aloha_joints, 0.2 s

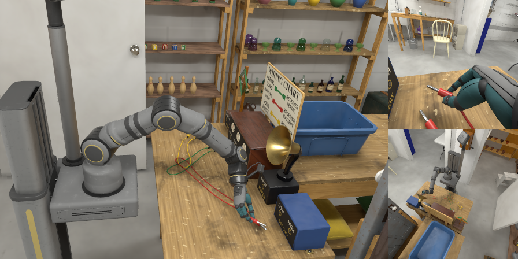R joints 20 50 20 87 106 -71 1, 545 -198 56, 46 -39 -80, -65 -76 0, 3, tips 13 28 105, 13 49 106, 6 37 53. Torso joints 521. Base. Camera 167 -993 847, 18 86 -48, 98 -17 6
[0.341, 0.869, 0.351, 1.513, 1.843, -1.231, 0.017, 0.03, 0.013, 0.028, 0.105, 0.013, 0.049, 0.106, 0.006, 0.037, 0.053, 0.521, 0.000, 0.000, 0.000]

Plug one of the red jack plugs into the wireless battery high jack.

[0.436, 0.755, 0.322, 1.688, 1.651, -0.961, -0.064, 0.00, 0.015, 0.039, 0.101, 0.015, 0.037, 0.101, 0.005, 0.038, 0.052, 0.521, 0.000, 0.000, 0.000]
